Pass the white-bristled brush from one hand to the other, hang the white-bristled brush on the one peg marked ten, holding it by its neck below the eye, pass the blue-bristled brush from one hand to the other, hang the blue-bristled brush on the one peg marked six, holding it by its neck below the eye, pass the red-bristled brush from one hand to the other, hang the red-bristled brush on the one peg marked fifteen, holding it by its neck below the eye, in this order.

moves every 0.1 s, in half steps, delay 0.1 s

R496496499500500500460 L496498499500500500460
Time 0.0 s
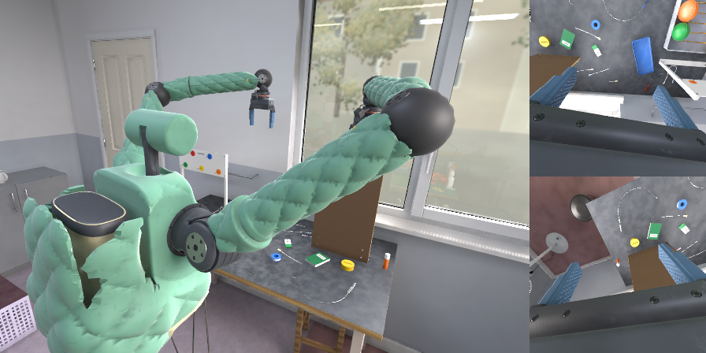C518 R595553494500600500420500560110e566511371 L499546591500600500420500560110e373513589

R493498505503494497460 L485512505498494498460
R489502512506484493460 L467536511498486498460
R484506517509474490460 L449558517497476497460e458528521
R483506521511468488460 L444570520497466495460e450530520
R485504519513466487466 L447570519495462493462e451530518
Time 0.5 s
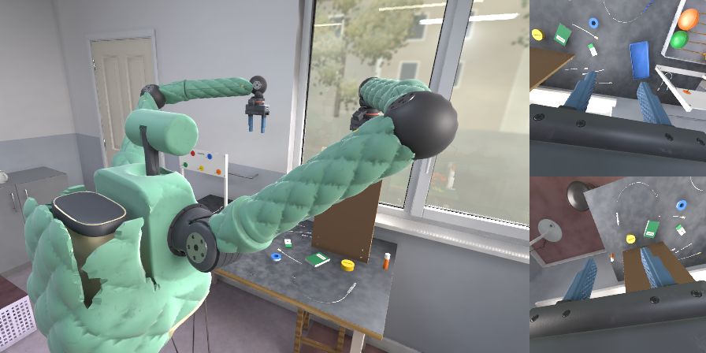C518 R594554497505600505413502550053e567512370 L492555593502600498414502550049e367516591

R490506518514466485500 L451572516495460493500e453532516
R490506516512466482500 L456568513497462495500e458530515
R488506516512466482500 L459570511499462496500e460530513
R488504518510466482500 L460570512499462496500e462528512
R487504520510466482500 L461572510497462493500e462530512
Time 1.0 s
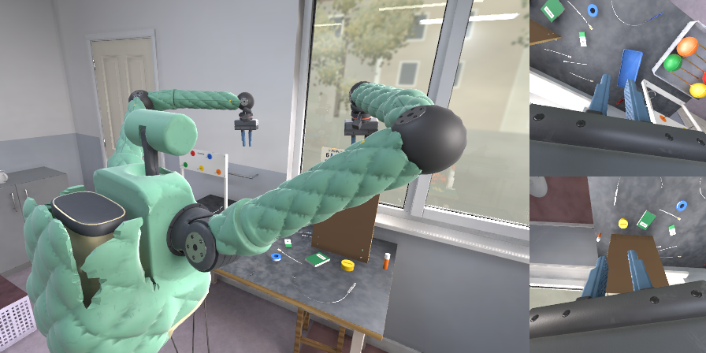C518 R592556502515597519403511521030e570518366 L481574597507600498402508517022e351523594

R485504519510468482500 L463572510499462494500e467528511
R486504517511468480500 L465576509499462496500e473526510
R488502518509468477500 L470578504499462496500e482522508
R488504518509468477500 L475578501499462496500e486522509
R488504518509468479500 L480578496501462496500
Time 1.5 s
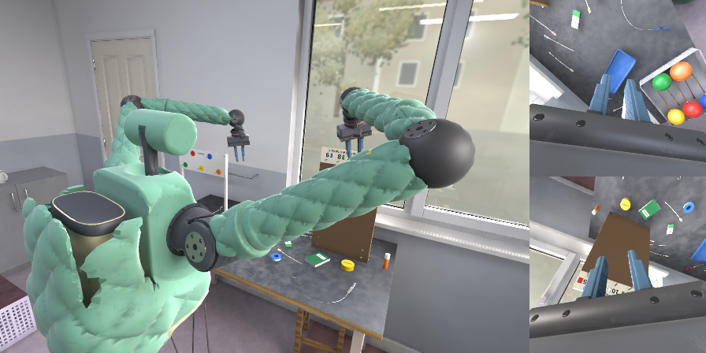C518 R589558507525591533404529494030e573524363 L473595599512599500402512482022e340529595

R488504518509468477500 L485582495501460496500e499542524
R488502516507470477500 L492584490501460496500e508546528
R488502516507474479500 L499580487501462496500
R489502514506478481500 L504580484500462498500e530528523
R490500508505484485500 L511578478500460498500e540536530
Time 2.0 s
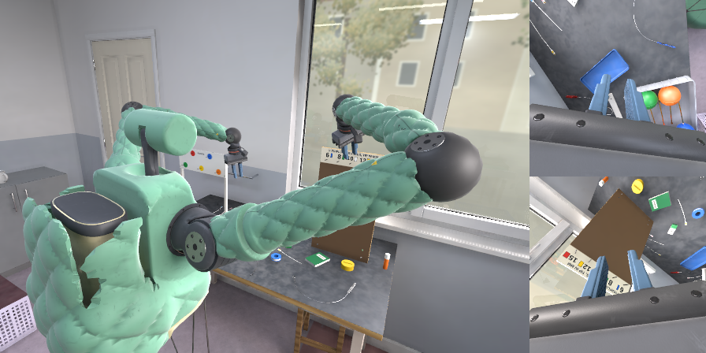C518 R587560512532583546416548472030e575529361 L472616598514599506415515449022e339537599

R493498505502490490500 L518576473502460498500e551528528
R496498501 L523572470502462498500e563510520
L528568467500462498500e575498515
L535564465500462498500
L539560462500460498500
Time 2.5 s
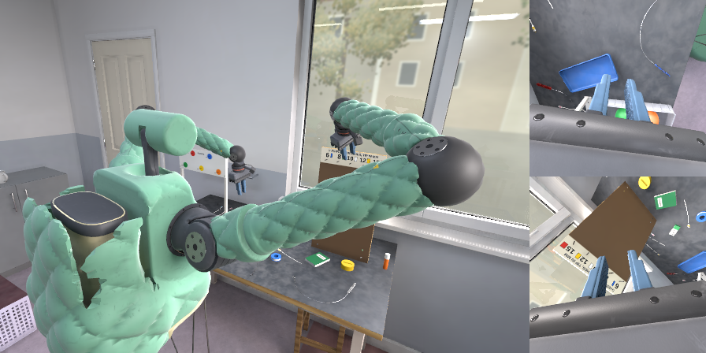C518 R586560513534580549421553468030e576530360 L478636590512599511438516423022e351541604

L542558460500460498500e591526523
L546554461500462498500e593540525
L546554461500462500500
L549550458500460500500
L549548456500460500500
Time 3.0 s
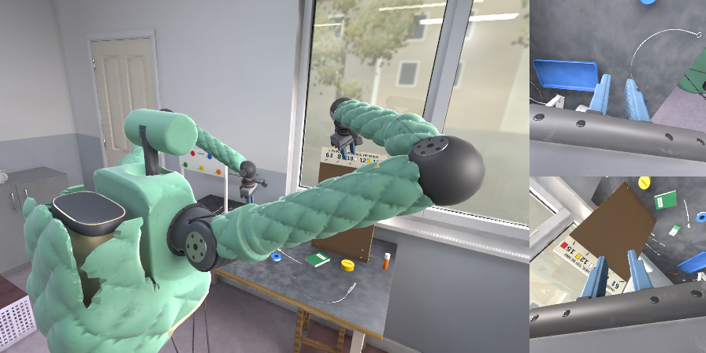C518 R586560513534580549421553468030e575530360 L490652580507599515469517406022e374545608

L548546453500462500500
L548546451498462500500e606520493
L549544454498460500500e603520491
L549544454498460500500e603526489
L552542450498460500500e602530486
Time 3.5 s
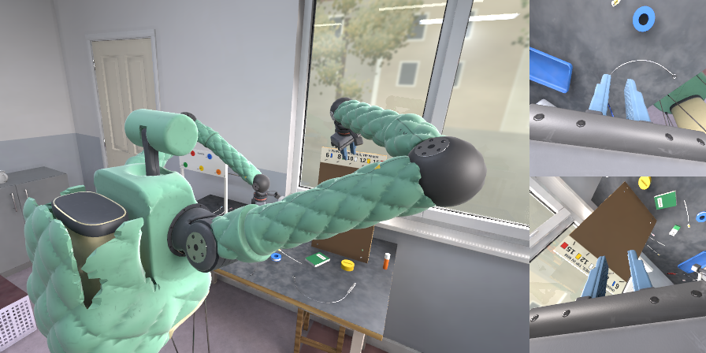C518 R586560513534580549421553468030e575530360 L504664568501599516503516401022e400548607

L553538448498462498500e598532483
L555532447497462497500e593532480
L556528445497460497500
L554522443496462499500
L555514441496462499500
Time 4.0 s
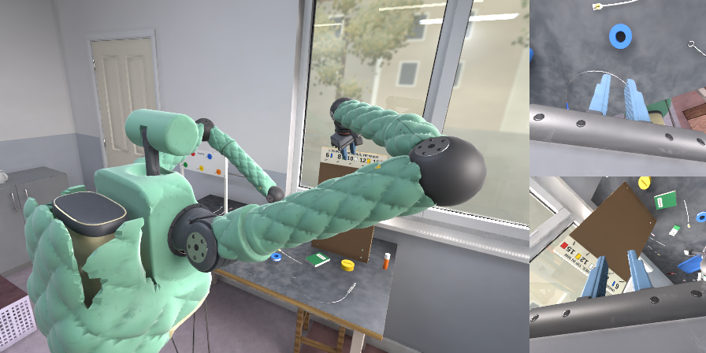C518 R586560513534580549421553468030e575530360 L519674555497599513538513408022e423554602

L555506439497462497500
L555494437497462497500e573518467
L553484436495462497500e565508466
L552476436495460497500
L549484437495462495500
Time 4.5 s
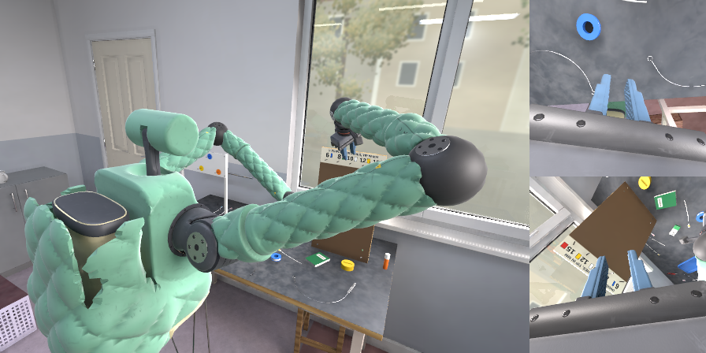C518 R586560513534580549421553468030e575529360 L534674539495600507567509426022e441557594

L549500437497462495500
L541528446495462495500
L534550457495462495500
L523570472495464495500
L513580480497464493500
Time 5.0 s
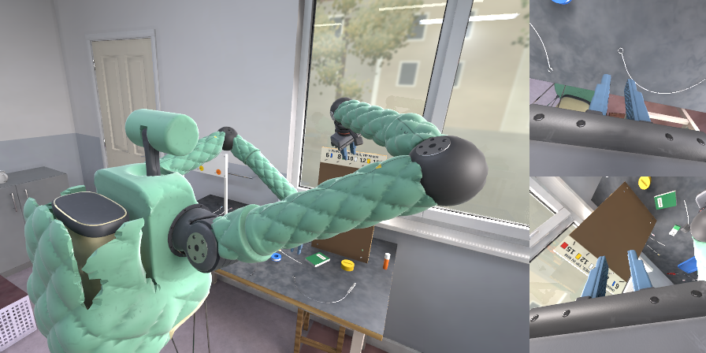C518 R586560513534580549421553468030e575529360 L545680525497600502589504454022e455561586

L505576489497472493500e531550491
L501564494499480496500
L498540498498486498500
L497516497
hold
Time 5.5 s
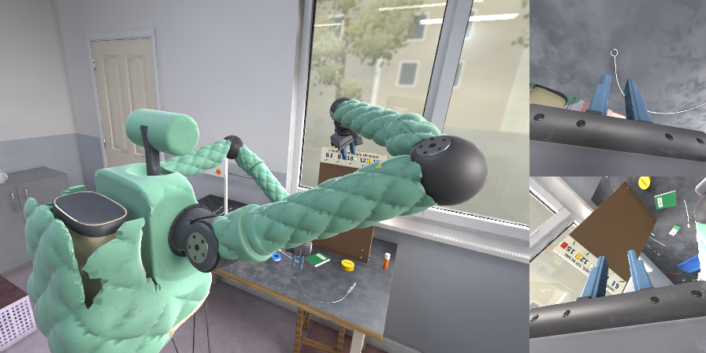C518 R586560513534580549421553468030e575529360 L547697523500600500596500473022e461571584

hold
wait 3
R494494499 L496494501
hold
hold
R494496501
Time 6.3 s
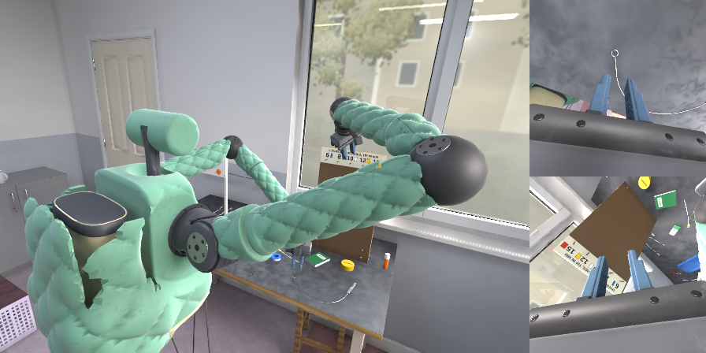C518 R586560513534580549421553468030e575529360 L547696523500600500596500473022e461571585

hold
L497502497
L495520487500498498500
L493542476502496498500
L496554474502496500500
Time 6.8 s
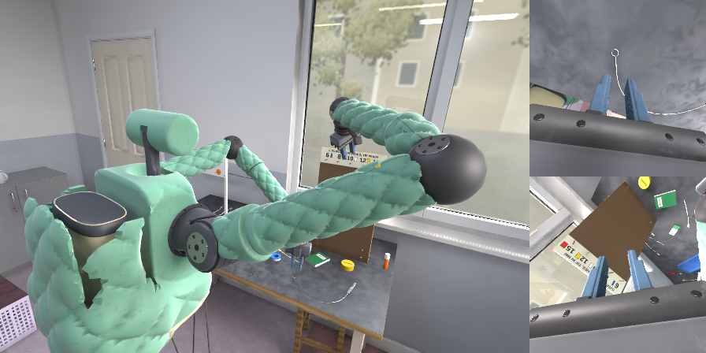C518 R586560513534580549421553468030e575529360 L546698522500600500596500473022e462572584

L496556481500496500500
L494550488
L497534497500498498500
L497518497
hold
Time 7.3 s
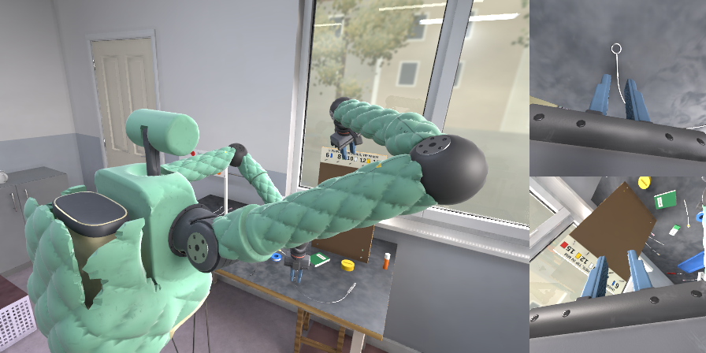C518 R586560513533580549421553468030e575529361 L546712518500600500597500476022e467580581

hold
hold
hold
L498500502
L498504502
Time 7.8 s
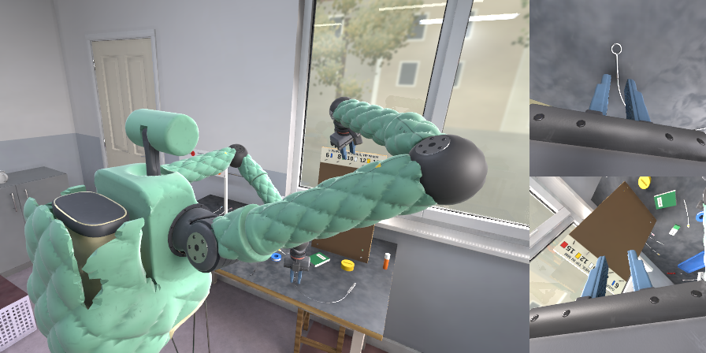C518 R586560513534580549421553468030e575529360 L546712518500600500597500476022e467580581

L498506500
L498506500
L498508500
L498508500
L498496500
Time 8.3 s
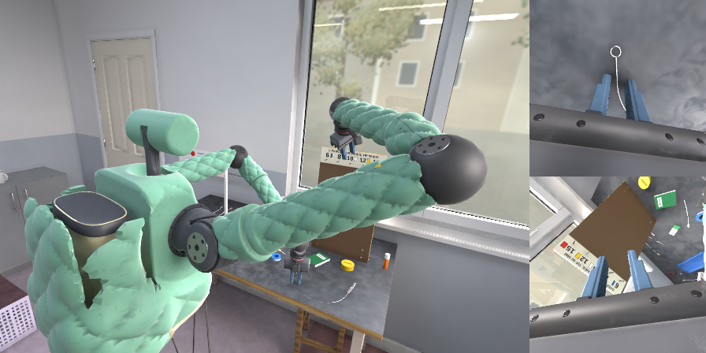C518 R586560513534580549421553468030e575529360 L546714518500600500597500476022e468582581

hold
L496498499
hold
hold
hold
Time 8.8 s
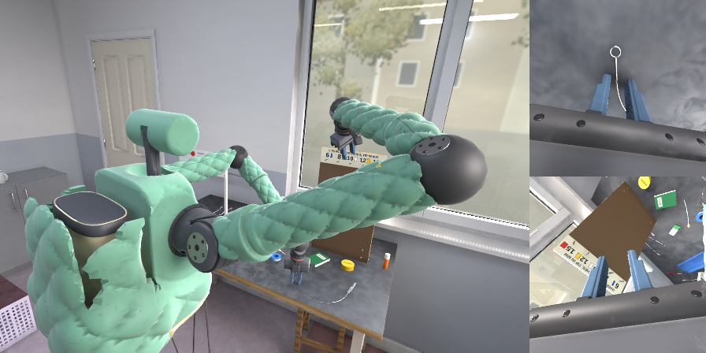C518 R586560513533580549421552468030e575529361 L546714518500600500597500476022e467582581

L498496498500500500479
hold
L498498500
hold
hold
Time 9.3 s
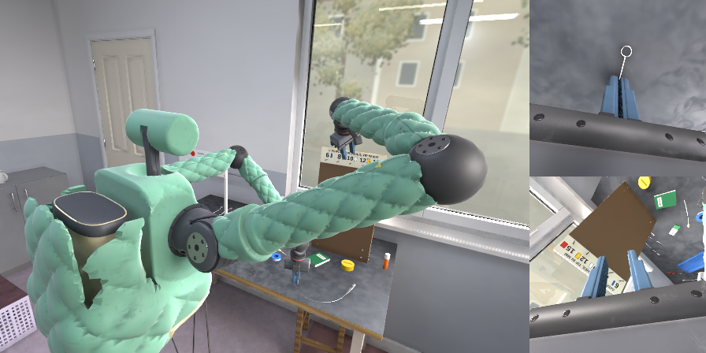C518 R586560513534580549421553468030e575529361 L546714518500600500597500476002e468582581

L498482500
L498460500498502498500
L504432499498508491500
L511410498497514487500
L519398498496520481500
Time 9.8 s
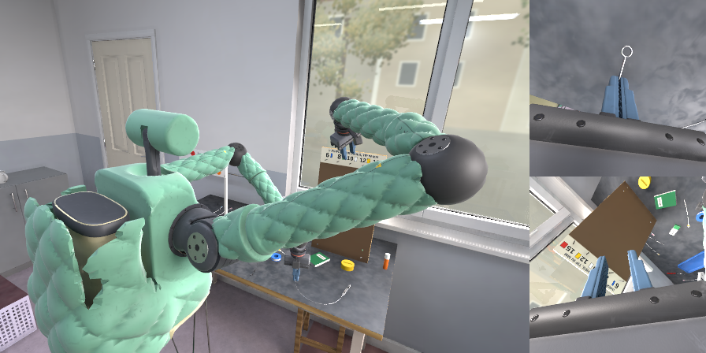C518 R586560513533580549421553468030e575529361 L547707518503600499597497474002e465577583

L529394498495524476500e465456519
L534404495496526474500
L540406495494528472500
R497500503501494494500 L548412497494528472500
R494502509503486486500 L554414498494528472500
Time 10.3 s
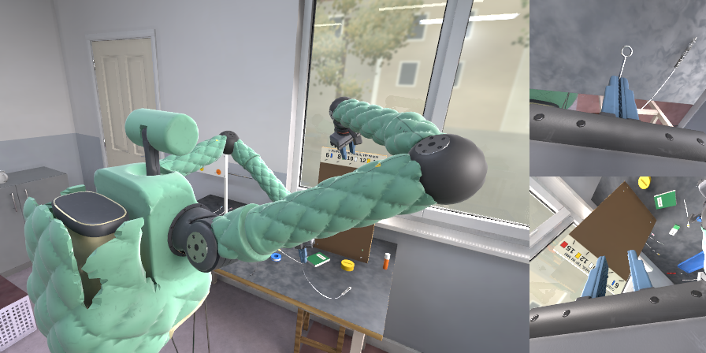C518 R586560513534580549421553468030e575529360 L555682517522597493586477455002e455565588

R489502512506478481500 L559418495494528472500e484512515
R487502513507474477500 L563420492493530470500e489520514
R486500515506474473500 L567426493492528472500
R486500517506474473500 L571430494494528472500
R485502519506474473500 L573434494494528472500
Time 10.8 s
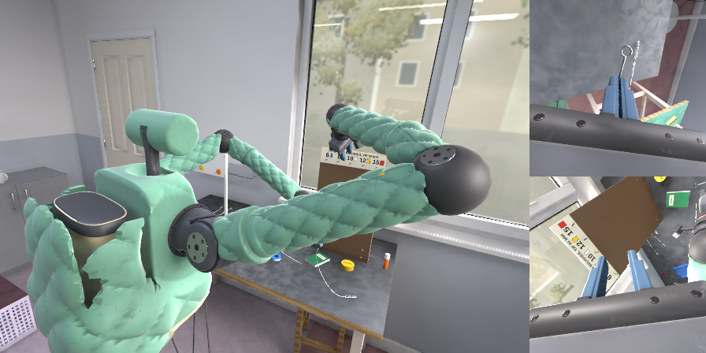C518 R584561516537572559439567458030e577533359 L571661516542588479563455437002e449566592

R484502517507476471500 L575438495494528472500
R484502517507476469500 L577438495493528470500
R484500517507476471500 L577436495493528470500
R484500517507476471500 L570432498494526472500
R484500517507476469500 L566424499495528470500
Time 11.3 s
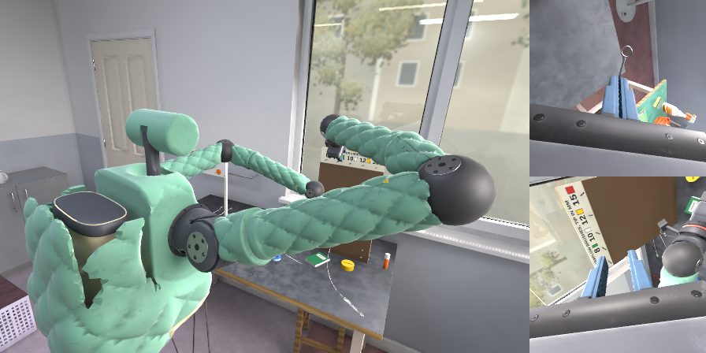C518 R581562521539558571468581451030e579537357 L592645515555575462532439427002e451580594

R484502515507478469500 L551418501493528470500
R484502517507478469500 L539412509492528472500
R482500516507480469500e517524508 L519404517494526472500
R484500517507480469500e517524508 L500404518494526472500
R482500516506480466500e516524510 L479406522492528472500
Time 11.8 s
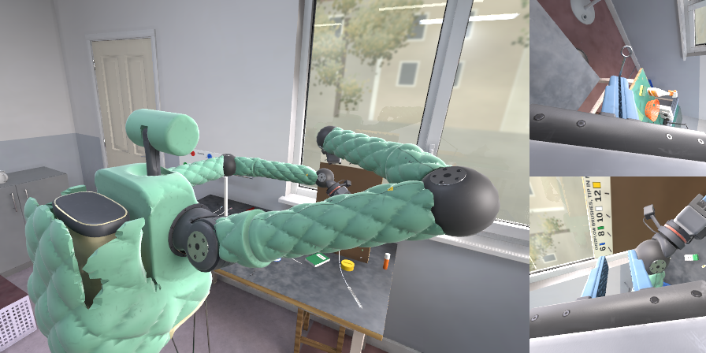C518 R578563526538543582502588453030e581542357 L605624516560558444497432427002e454597594

R482500516506480466500 L464410525492528472500
R484500517508482467500 L449416527494528472500
R484500515508484467500 L438422527494528472500
R484502515508484467500 L434428528494530472500
R486498515508484467500 L434430530494530472500
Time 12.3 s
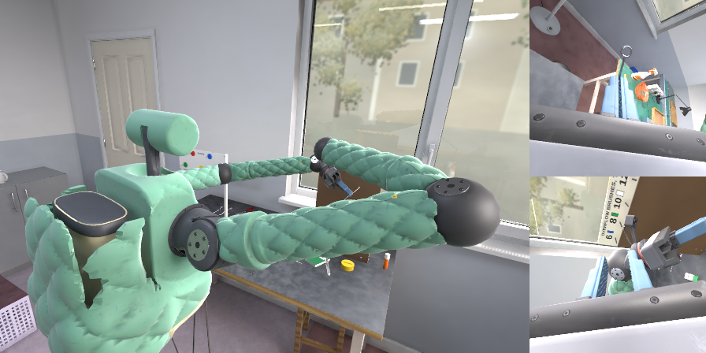C518 R575564530534527590536585461030e584547358 L596602523556539427463433436002e447611598

R486500517508484465500 L433430534492530472500
R484500517508484463500 L433434540492530472500
R484502517508486465500 L434438547494530472500
R484498517508486465500 L435444551494528474500
R486498517508488463500 L441450554493528476500
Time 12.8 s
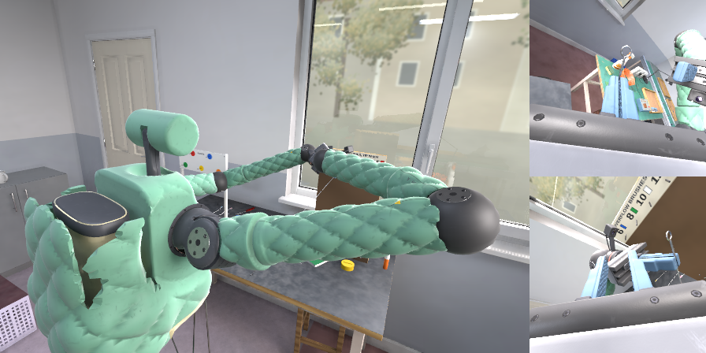C518 R572565535527511596565571473030e587552360 L580585534543523413432444452002e441623600

R486500517508488463500 L446460555495526476500
R486500517509490467500 L456468549496522481500
R487500520509490469500 L462476549495516485500
R489500522508492475500 L472482543496512489500
R489500522506494481500 L477488536498510491500
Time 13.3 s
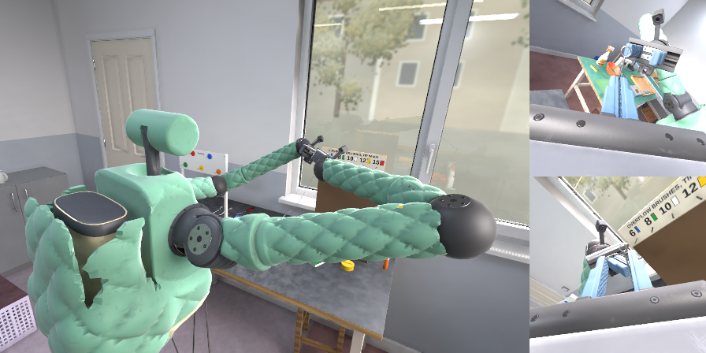C518 R569566540519497598586548485030e591557364 L568576548528512405415457470002e440628599

R490500516503498488500 L485492521
hold
L494494499
hold
hold
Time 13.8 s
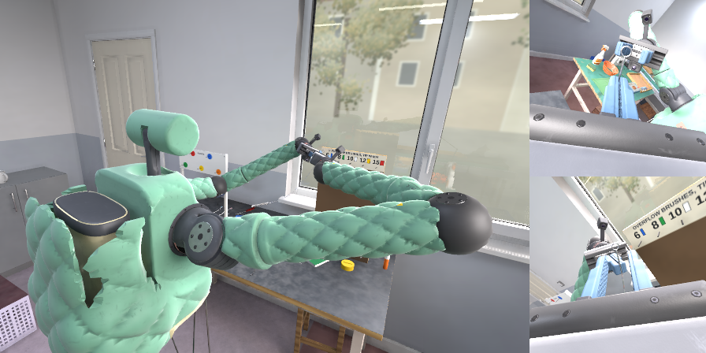C518 R568567543516493598591540488030e592557368 L565575553524510403412460474002e440628599

hold
hold
hold
hold
hold
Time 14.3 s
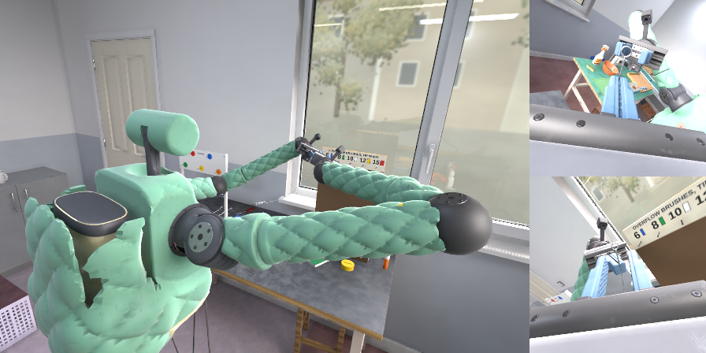C518 R568567543516493598591540488030e592557368 L565575553524510403412460474002e440628599

R496500518e513506532
R494504537502500500500e518498555
R493508548
R492506545
R492504535
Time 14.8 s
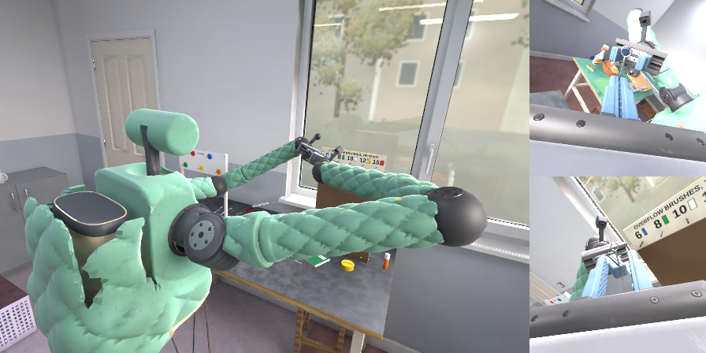C518 R568568549516493598591541488030e594556375 L565575553524510403412460474002e440628599

R493500523
R493498511
hold
hold
R496496499500500500470
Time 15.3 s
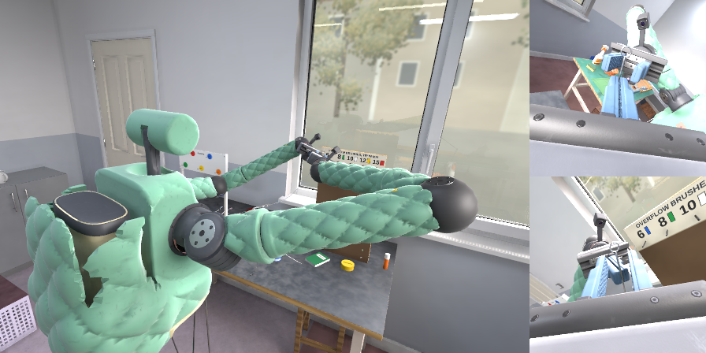C518 R568569555516493598591541488030e595553382 L565575553524510403412460474002e440628599

hold
hold
hold
hold
hold
